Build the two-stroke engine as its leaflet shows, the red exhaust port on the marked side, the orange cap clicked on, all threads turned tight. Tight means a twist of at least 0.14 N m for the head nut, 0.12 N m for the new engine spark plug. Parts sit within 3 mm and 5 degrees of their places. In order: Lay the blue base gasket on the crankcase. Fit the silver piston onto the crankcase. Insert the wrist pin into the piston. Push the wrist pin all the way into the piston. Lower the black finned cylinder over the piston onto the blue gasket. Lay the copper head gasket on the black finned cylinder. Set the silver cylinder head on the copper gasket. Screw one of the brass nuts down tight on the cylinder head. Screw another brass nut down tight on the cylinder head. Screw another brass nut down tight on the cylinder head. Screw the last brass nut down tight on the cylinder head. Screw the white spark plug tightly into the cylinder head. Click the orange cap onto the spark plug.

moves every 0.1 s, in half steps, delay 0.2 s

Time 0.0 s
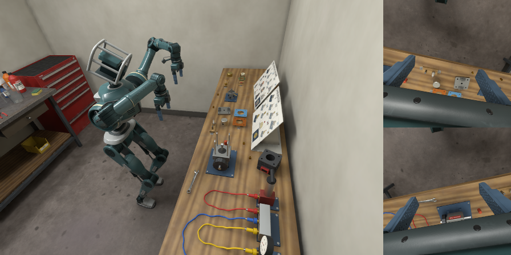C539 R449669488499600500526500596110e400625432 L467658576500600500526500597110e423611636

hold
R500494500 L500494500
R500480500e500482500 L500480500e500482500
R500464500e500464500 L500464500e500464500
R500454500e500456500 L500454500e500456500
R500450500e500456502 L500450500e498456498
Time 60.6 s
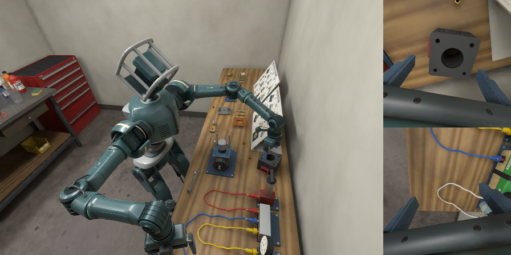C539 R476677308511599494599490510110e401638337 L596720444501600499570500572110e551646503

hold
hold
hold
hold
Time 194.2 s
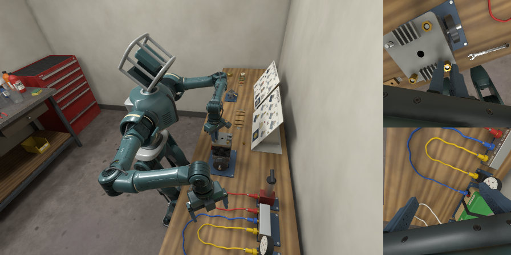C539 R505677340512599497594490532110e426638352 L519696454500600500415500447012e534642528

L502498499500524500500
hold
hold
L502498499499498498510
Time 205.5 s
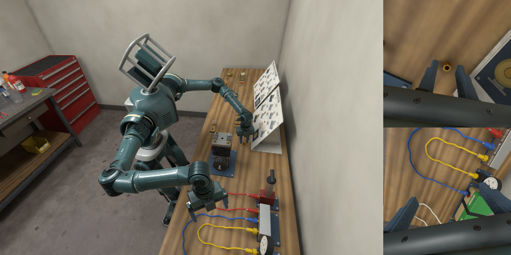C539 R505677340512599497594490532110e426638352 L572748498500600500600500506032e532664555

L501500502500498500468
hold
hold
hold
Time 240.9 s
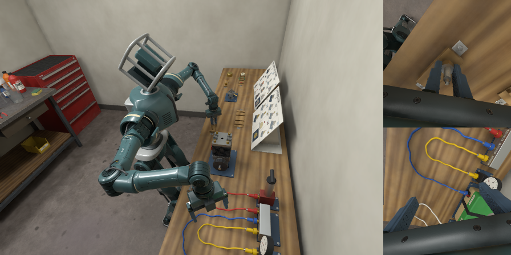C539 R505677340512599497594490532110e426638352 L524743552500600501597500525020e490654609

L500440492500494500500
L501422481500486500500
L501408460500472500500
Re501500502 L504402441501456502500e539484483
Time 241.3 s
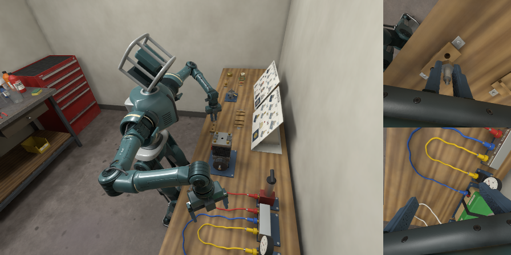C539 R505677340512599497594490532110e426638352 L525733550500600500596500528020e487653610

L506402419501442502500
L506406405500430500500
L505416396500424500500
L507424394500420500500
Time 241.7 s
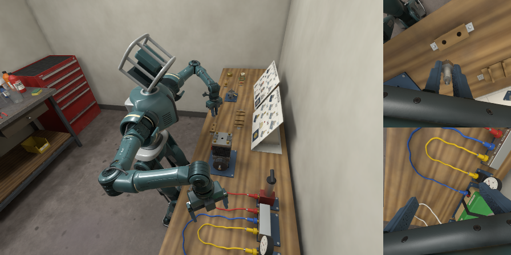C539 R505677340512599497594490532110e426638352 L526710533501600501575499566020e500648603

L507428388500414500500
L508434383498412501500
L508440383498412501500
L507446381500412500500e556450386
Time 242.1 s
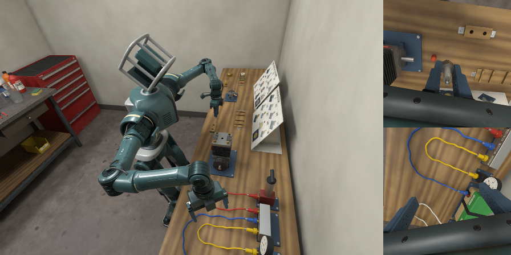C539 R505677340512599497594490532110e426638352 L527696512501600502530498595020e516642589

L507452379499410498500e543446381
L507462381499410498500
L508478383498412499500
L508492390498416499500
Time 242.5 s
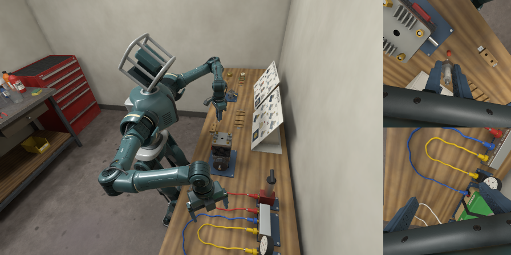C539 R505677340512599497594490532110e426637352 L528684486500600502465498594020e529631564

L507512408499430498500
L505526432499448498500
L503530462498470499500
L503524482498486501500
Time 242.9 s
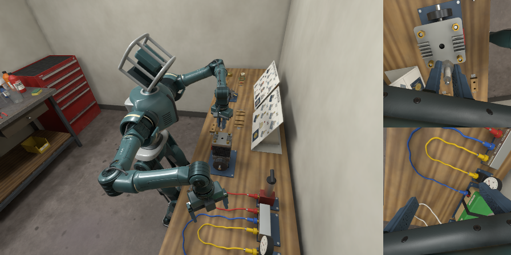C539 R505677340512599497594490532110e426637352 L530684464500600502420499560020e532627541

L503512495
L500504500500498500500
hold
hold
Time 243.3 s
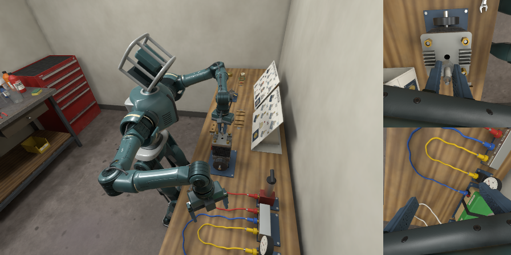C539 R505677340512599497594490532110e426637352 L530688461500600501414500552020e532629535

L502506499
L502512499
L500520500e500500500
L500522500499500498500e501502502
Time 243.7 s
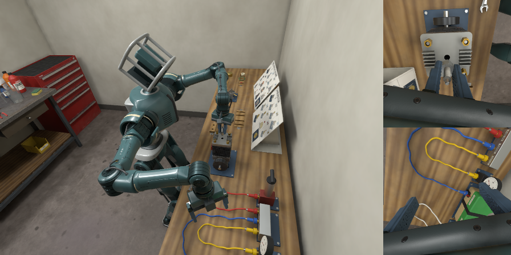C539 R505677340512599497594490532110e426637352 L530689461500600501414500551020e532629535

L500518500
L500514500
L500512500
L500512500
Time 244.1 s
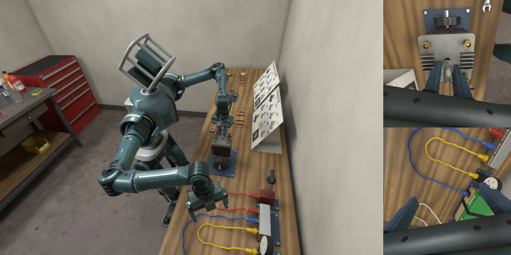C539 R505677340512599497594490532110e426638352 L530693461501600501414500551020e533630535

L500510500
L500506500
hold
hold
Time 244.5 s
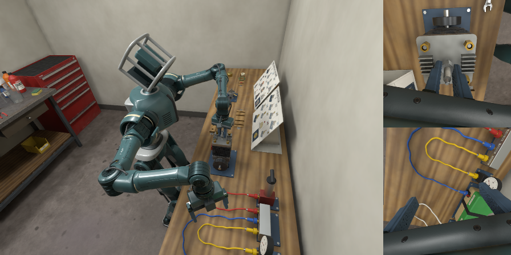C539 R505677340512599497594490532110e426637352 L530695461501600501414500551020e533631535

L500500500500544500500
L500500500500588500500
L500500500500604500500e502510501
L500500500501604502500
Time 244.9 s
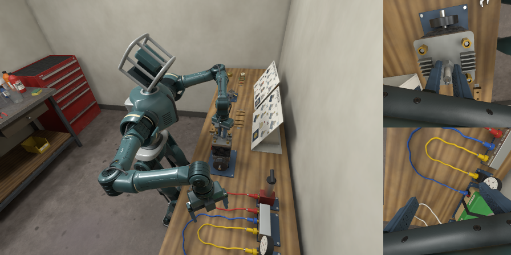C539 R505677340512599497594490532110e426637352 L530696461501600501428500569020e533632535

L500500500501604502500
L500500500501606502500e502510501
L500500500501606502500
L500500500501606502500
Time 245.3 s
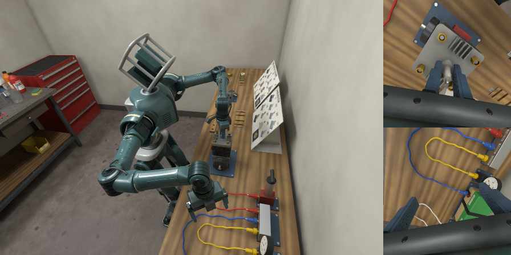C539 R505677340512599497594490532110e426637352 L530696461501600501497499600020e534635535

L500500500501606502500e501510498
L500500500501606502500
L500500500500604500500
L500500500500606500500e501504502
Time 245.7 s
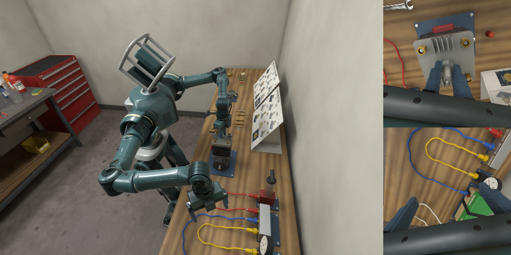C539 R505677340512599497594490532110e426637352 L530696461500600501576499565020e534638535

L500500500500604500500
L500500500500604500500
L500500500500604500500
L500500500500606500500e501504502
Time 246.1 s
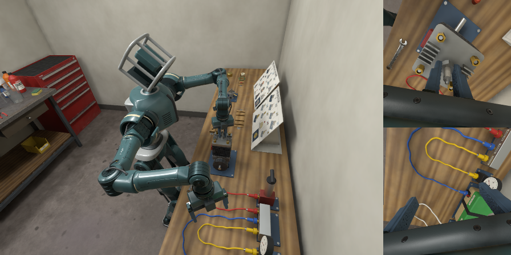C539 R505677340512599497594490532110e426637352 L530696461500600501600500502020e535639535

L500500500500606500500
L500498500500606500500
L500498500500606500500
L500498500500606500500e500500500
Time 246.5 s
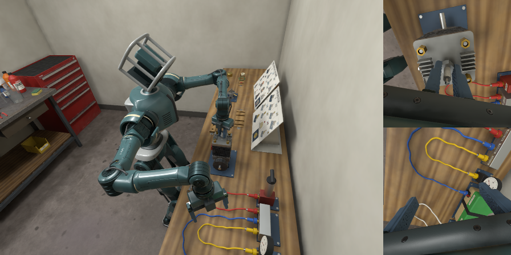C539 R505677340512599497594490532110e426638352 L530696461500600501564500423020e535641535

L500498500502604499500
L500498500502606499500
L502498499500606500500
L500498500500604500500e500502500
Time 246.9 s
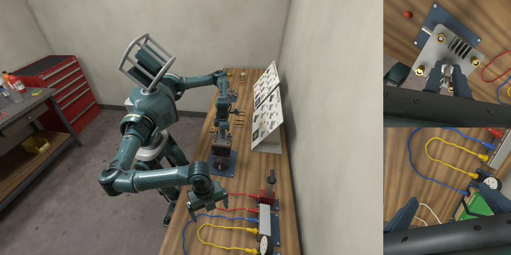C539 R505677340512599497594490532110e426637352 L530696461501600501500501400020e535642535

L502498499500606500500
L500498500500606500500
L500498500500606500500e500500500
L500498500502598499500
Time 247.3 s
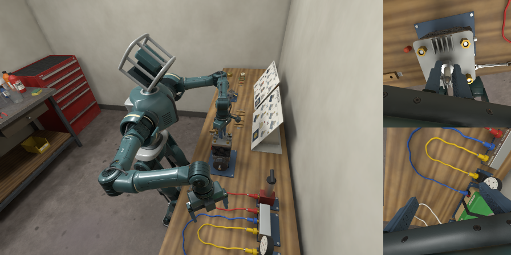C539 R505677340512599497594490532110e426638352 L530696461501600500429501429020e535643535

L500498500502560499500
L502498499500522500500
L500498500500504500500
hold
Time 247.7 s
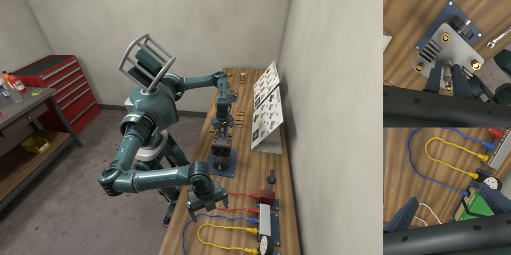C539 R505677340512599497594490532110e426638352 L530696461501600500402501479020e535644535

L500498500500500500510
hold
hold
hold
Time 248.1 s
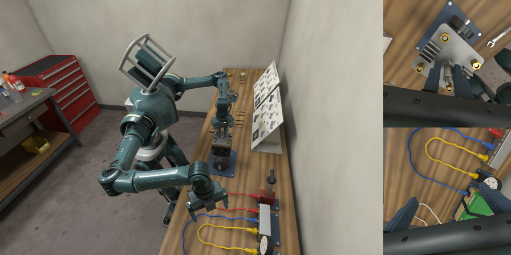C539 R505677340512599497594490532110e426638352 L530696460501600500402501479027e535644535

L500500500
L500490500
L501480502500492500500
L500484500500456500500
L500496500500416500500
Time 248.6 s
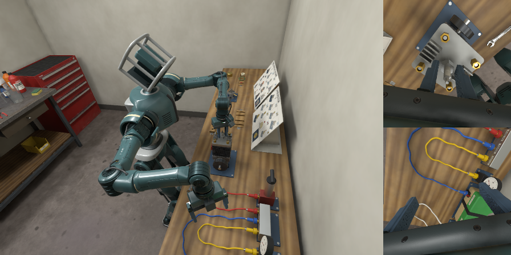C539 R505677340512599497594490532110e426638352 L530695461501600501402501479030e535644535

L500500500500396500500e499492498
L500500500500392500500
L500500500500392500500
L500502500500392500500e499490502
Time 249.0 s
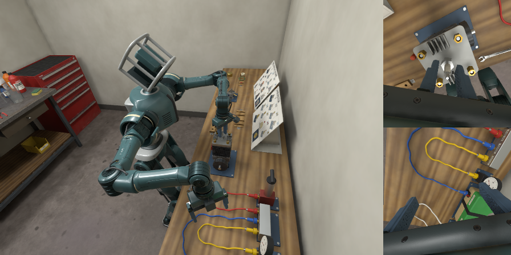C539 R505677340512599497594490532110e426637352 L530693461501600501426501433030e535642535

L500500500499392498500
L500498500499392498500
L500500500500394500500
L500502500500392500500e499488502
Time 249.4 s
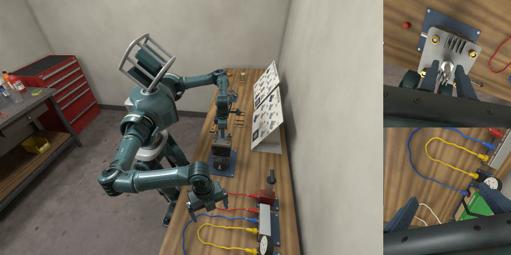C539 R505677340512599497594490532110e426638352 L530693461501600501498501400030e535640535

L500500500500392500500
L500498500500394500500
L500500500500394500500
L500500500500392500500e498488501
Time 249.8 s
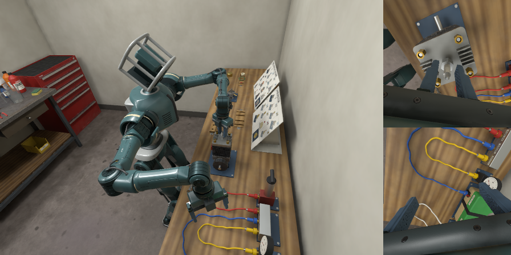C539 R505677340512599497594490532110e426637352 L530693461501600501577500436030e534638535

L500500500499394498500
L500500500499394498500
L500500500498394501500e498488501
L500500500498392501500
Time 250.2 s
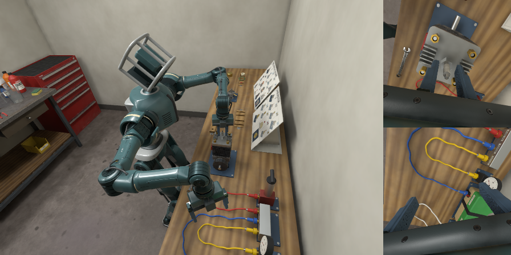C539 R505677340512599497594490532110e426637352 L530693461501600501600499502030e534636535

L500500500500392500500
L500500500500394500500
L500500500500392500500e496482499
L500500500500394500500
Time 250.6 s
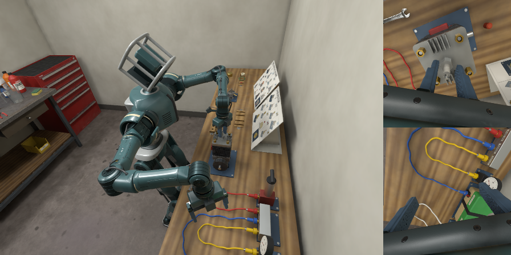C539 R505677340512599497594490532110e426637352 L530693461501600501560499580030e534634535

L500498500499392498500
L500500500499392498500
L500500500498394501500e496486501
L500502500498402501500
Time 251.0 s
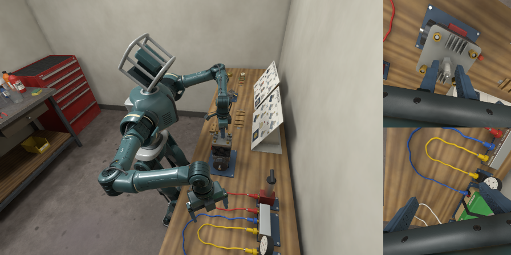C539 R505677340512599497594490532110e426637352 L530693461501600501494499600030e533631535

L500508500500436500500
L500514500
L500512500
hold
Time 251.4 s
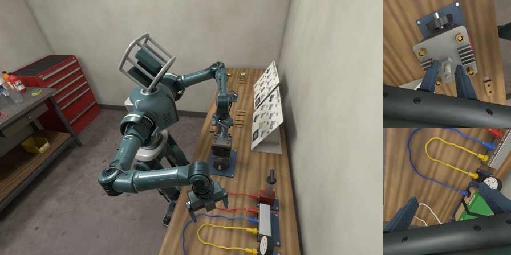C539 R505677340512599497594490532110e426638352 L530693461501600501434500575030e532629535

hold
L500500500500500500495
hold
L500500500500500500495
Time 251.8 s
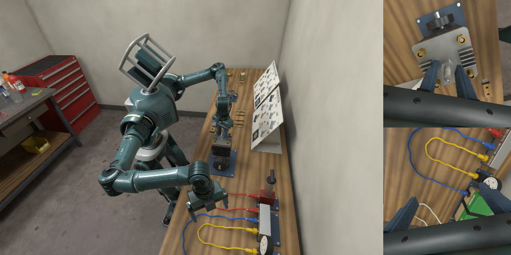C539 R505677340512599497594490532110e426638352 L530695461501600501433500574030e533630535

L500500500500500500495
L500500500500500500495
L500500500500500500495
hold
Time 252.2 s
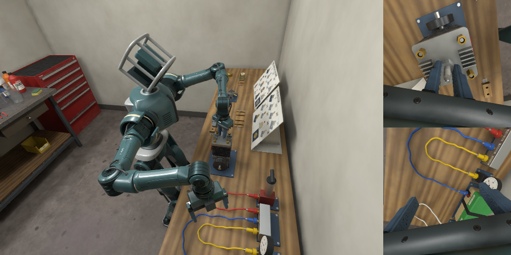C539 R505677340512599497594490532110e426638352 L530695461501600501433500574021e533630535

L500500500500500500495
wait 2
L500500500500546500500
L500500500500590500500e502508501
L500500500500606500500
L500500500500606500500
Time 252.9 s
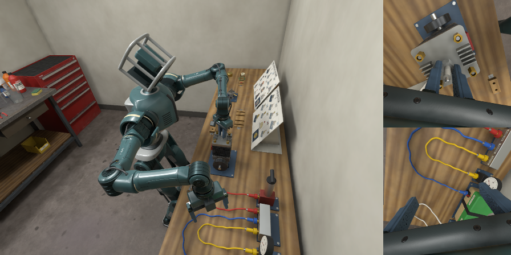C539 R505677340512599497594490532110e426637352 L530695461501600501461500592020e533631535

L500500500500608500500
L500500500500610500500e502510499
L500500500502608499500
L501500502502608499500
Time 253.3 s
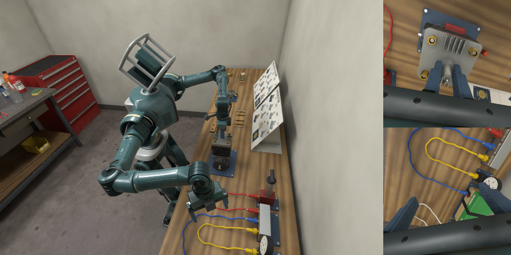C539 R505677340512599497594490532110e426637352 L530695461501600500530499596020e534634535

L501500502501606502500e502510499
L501500502502608501500
L501500502502608499500
L501500502500608500500e501504502
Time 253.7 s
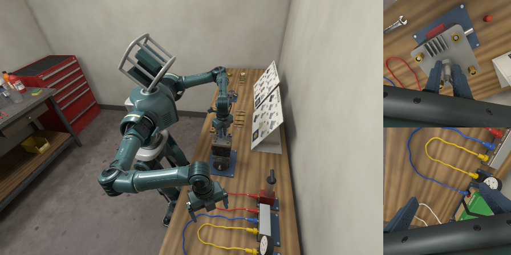C539 R505677340512599497594490532110e426637352 L530695460500600500590499544020e534636536

L501498502500608500500
L501498502502608499500
L501498502502608499500
L501498502500608500500e501504502
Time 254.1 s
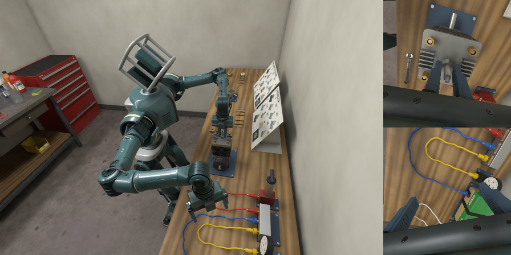C539 R505677340512599497594490532110e426638352 L530695460500600500594500466020e534638536

L501498502500608500500
L502498501502610499500
L502498501502608499500
L502498501500606500500e501502502
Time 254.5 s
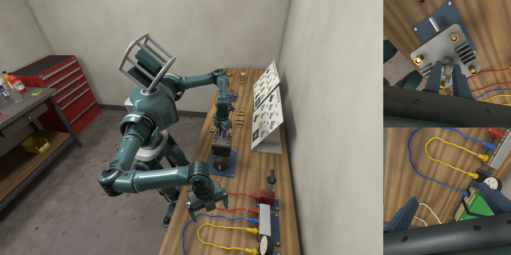C539 R505677340512599497594490532110e426638352 L530695460500600501530501405020e535641535

L502498501500608500500
L502498501502608499500
L502498501502608499500e500500500
L502498501500608500500
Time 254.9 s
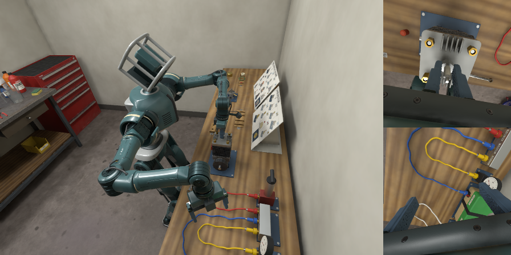C539 R505677340512599497594490532110e426637352 L530695461500600501460501408020e535642535

L502498501500608500500
L502498499500600500500
L502498499500562500500
hold
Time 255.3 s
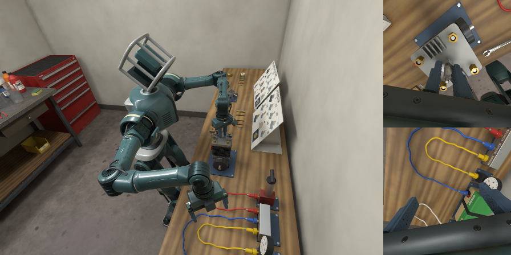C539 R505677340512599497594490532110e426637352 L530695461501600501406501465020e535643535

hold
L502498499500500500500
hold
hold
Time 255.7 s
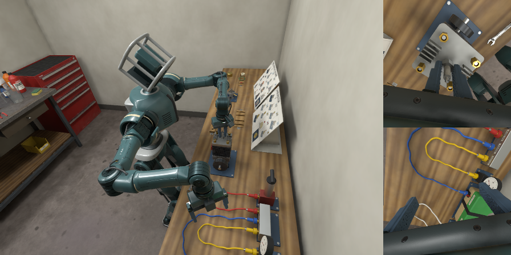C539 R505677340512599497594490532110e426637352 L530695461501600501402501483020e535644535

L502498499500498500510
hold
hold
L498500501
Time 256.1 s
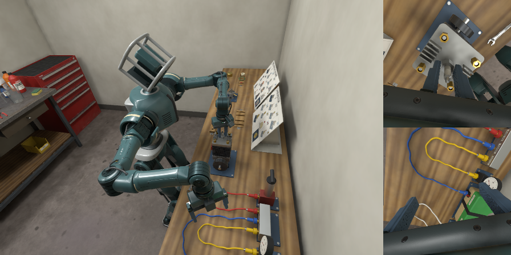C539 R505677340512599497594490532110e426637352 L530695461501600501402501483029e535644535

hold
L500492500
L500486500500494500500e499484502
L500490500500456500500
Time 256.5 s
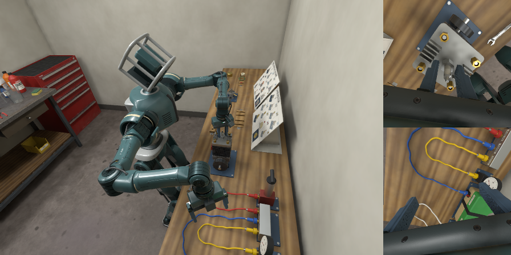C539 R505677340512599497594490532110e426637352 L530695461501600501402501482030e535644535

L500496500500414500500
L500500500500396500500
L500500500499394498500e499488502
L500500500499394498500
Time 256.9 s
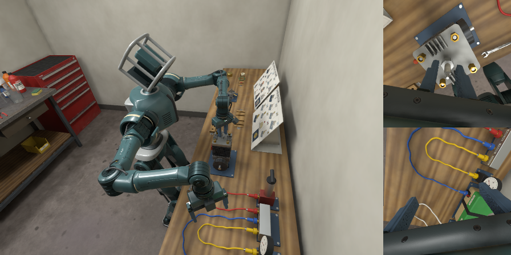C539 R505677340512599497594490532110e426637352 L530693461501600501424501435030e535642535

L500500500500394500500
L500502500500392500500
L500500500500392500500e499488502
L500500500500392500500
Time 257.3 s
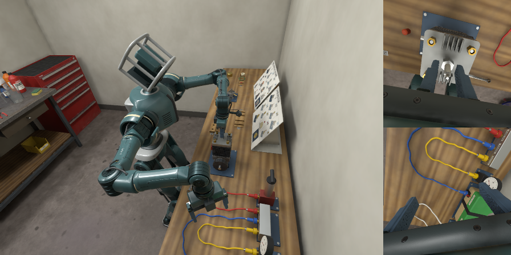C539 R505677340512599497594490532110e426638352 L530693461501600501483501401030e535640535

L500500500500392500500
L499500498499392498500
L500498500499394498500e498488501
L500500500498394501500
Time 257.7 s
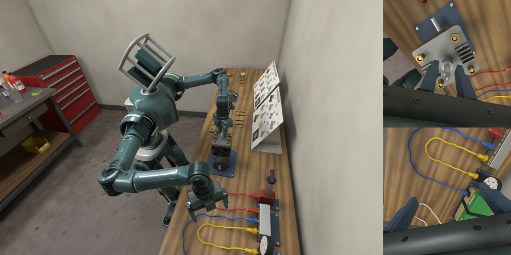C539 R505677340512599497594490532110e426637352 L530693461501600501568500427030e534638535

L500500500498392501500
L500500500500392500500e498486499
L500500500500392500500
L500500500500392500500
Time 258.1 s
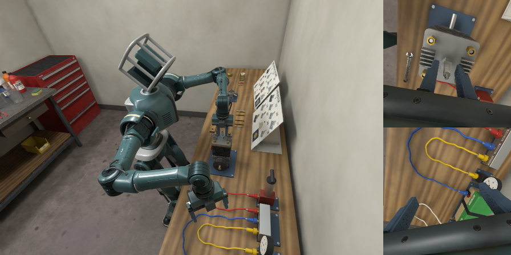C539 R505677340512599497594490532110e426637352 L530693461501600501599499487030e534637536

L500500500500392500500e498488499
L500500500500392500500
L500500500500392500500
L500500500499392498500e496484501
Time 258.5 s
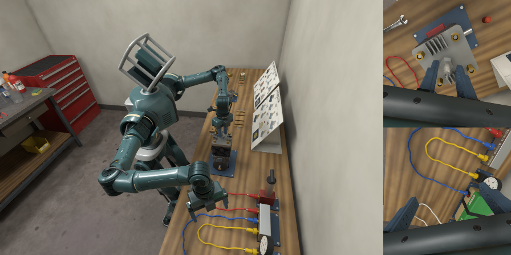C539 R505677340512599497594490532110e426637352 L530693461501600501578499563030e534634535

L500500500499394498500
L500498500498392501500
L500500500498392501500e496482499
L500500500500392500500
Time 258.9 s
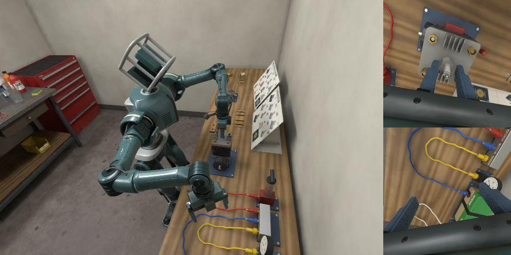C539 R505677340512599497594490532110e426637352 L530693461501600501509499600030e533631535

L498500499500400500500
L500508500500438500500
L500516500
L500512500
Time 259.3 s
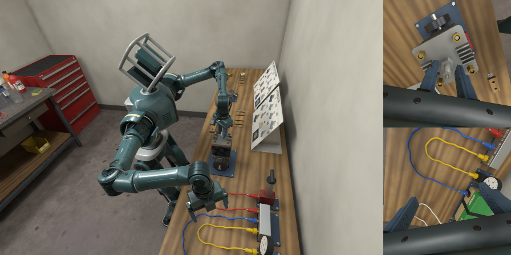C539 R505677340512599497594490532110e426637352 L530694461501600501437500577030e532628535

L500504500500500500500
hold
L500500500500500500495
hold
L500500500500500500495
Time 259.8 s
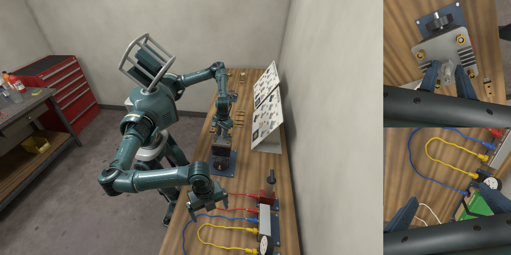C539 R505677340512599497594490532110e426637352 L530695461501600501435500576030e532629535

hold
L500500500500500500495
hold
L500500500500500500495
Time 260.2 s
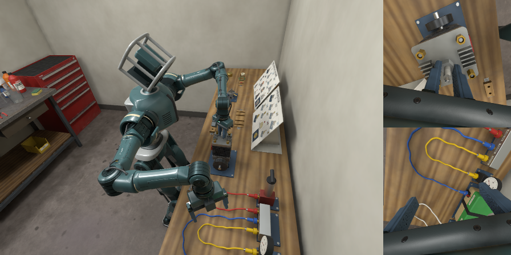C539 R505677340512599497594490532110e426637352 L530695461501600501435500576021e532629535

L500500500500500500504
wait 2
L500500500500544500500e501502502
L500500500500590500500
L500500500500608500500
L500500500500608500500e502512501
